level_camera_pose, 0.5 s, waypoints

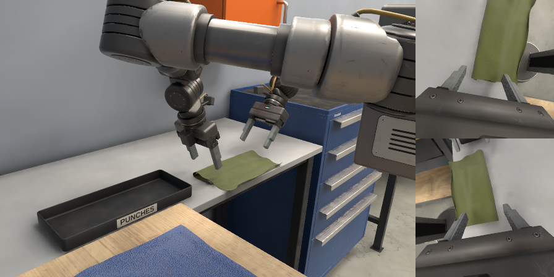R 157 359 1005, -46 76 -46, -71 0 70, 80. L 4 360 850, 26 93 27, 71 0 -70, 80. Base. Camera 1267, 1 33 94, 100 -3 0
R539590501454576454429500570080 L501590462526593527571500430080 B500500500

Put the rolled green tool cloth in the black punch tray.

R539600500455577454429500570080 L500600462527593526571500429080
